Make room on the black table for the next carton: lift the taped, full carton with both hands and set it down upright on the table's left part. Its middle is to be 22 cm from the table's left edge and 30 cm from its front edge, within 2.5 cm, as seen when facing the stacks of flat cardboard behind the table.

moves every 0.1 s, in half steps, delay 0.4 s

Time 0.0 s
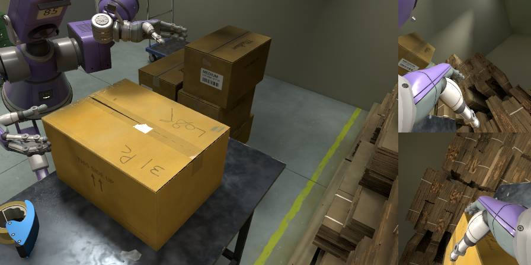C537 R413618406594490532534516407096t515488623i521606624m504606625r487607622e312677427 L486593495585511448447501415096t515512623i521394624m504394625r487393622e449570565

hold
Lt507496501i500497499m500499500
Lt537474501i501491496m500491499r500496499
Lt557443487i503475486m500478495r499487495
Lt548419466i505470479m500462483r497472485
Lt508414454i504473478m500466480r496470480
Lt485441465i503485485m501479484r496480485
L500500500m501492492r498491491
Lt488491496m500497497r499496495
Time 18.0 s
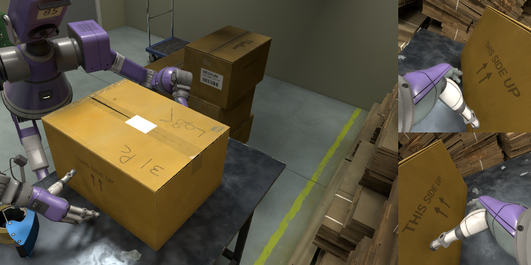C537 R428678401540555574574529439096t554487618i523624615m504604625r487588622e332669421 L486678481443554439419471550096t515512623i523380617m504396625r487411622e456680579

Rt478506500
Rt490502500
R500500500t503499500
R503500506t509498500 L499500496
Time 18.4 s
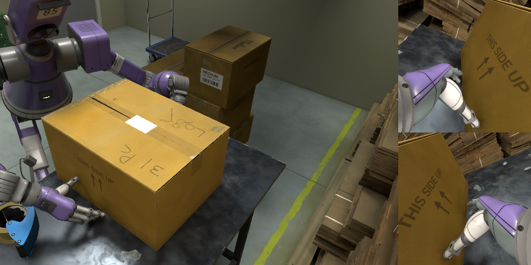C537 R431682405541555573572529437096t524486623i523624615m504604625r487588622e332672423 L484682479444554438418471549096t515512623i523380617m504396625r487411622e454682579

R505500509t507498500 L495500491
R508500512t504499500 L491500490500498500500
R508498512 L489498491
R508498517501502499500t505500500 L486500491t502500500
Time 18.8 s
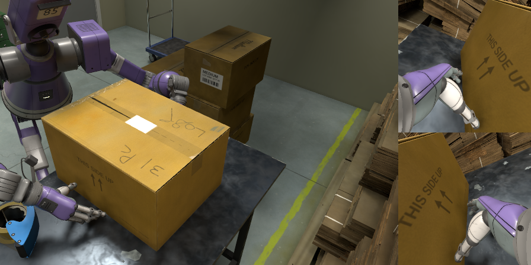C537 R431682405542555573572529437096t507489623i523624615m504604625r487588622e332672423 L484682479444554438418471549096t515512623i523380617m504396625r487411622e454682579

R509498519t509501500 L483500491500498500500t506499501
R509498519t513501501 L483500491t511499501
Rt520505501 L486500491t517498501
Rt529509502 Lt524498501
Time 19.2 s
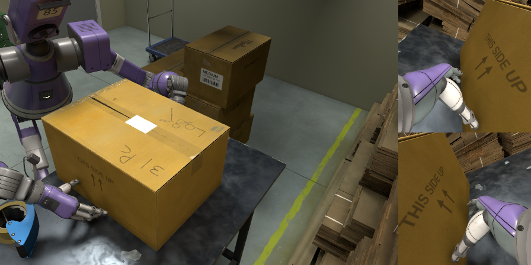C537 R432682406541555573572529437096t511487622i523624615m504604625r487588622e333672423 L483682477444554437418471548096t512512623i523380617m504396625r487411622e454682578

R506500516t535506500 L488500492t529497501
Rt534503499 L488500492499494501500t527496501
Rt530504499 Lt531496500
Rt524505500 Lt536496499
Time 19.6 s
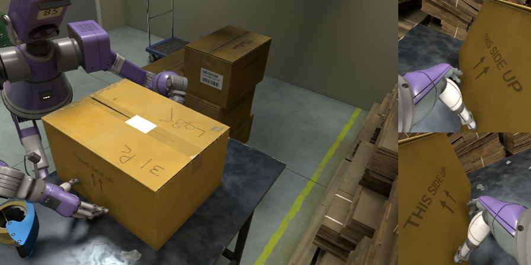C537 R433681407541554573573529438096t507487621i523624615m504604625r487588622e333672423 L482681477443554438418471549096t508512622i523380617m504396625r487411622e455682578

R513492518504510502500t516508501 L486496491501490501500t537495498
R515490519504516502500t506509502 L486492488500484503500t538494497e493512493
R515488519506518500500t506509502 L485488484498480504500t538494497
R513490520509516498500t506509502 L483486481495482507500t537493498
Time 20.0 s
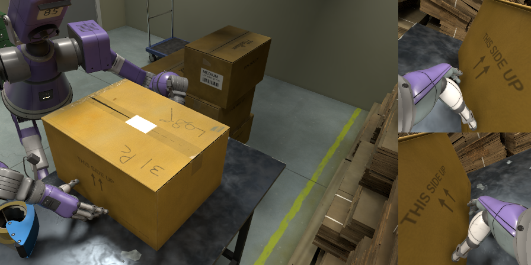C537 R432682407540554574574528439096t512488622i523624615m504604625r487588622e332673423 L482681477443554438419471550096t510512623i523380617m504396625r487411622e454682578

R513490520509514495500t506508502 L481484479494484508500t532492500
R512492519507514496500t506506502 L483484481495484510500t529491502
R512492516509512498500t506505503 L484484482497482511500t526491503
R511494515508510500500t506505503m501500500 L485486484501484513500t523490504
